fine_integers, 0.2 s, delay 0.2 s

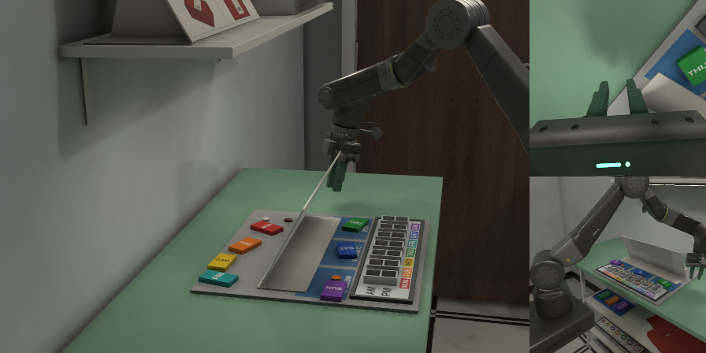R 629 -324 72, 17 10 -98, -58 82 -2, 25. Base. Camera 350 1448 645, 24 -93 -29, -97 -24 -3
62922,-32380,7237,-8961,28048,641,2538,0,0,0

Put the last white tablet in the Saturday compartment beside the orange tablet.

71692,-27661,6667,-10081,28935,494,2538,2,-2,2
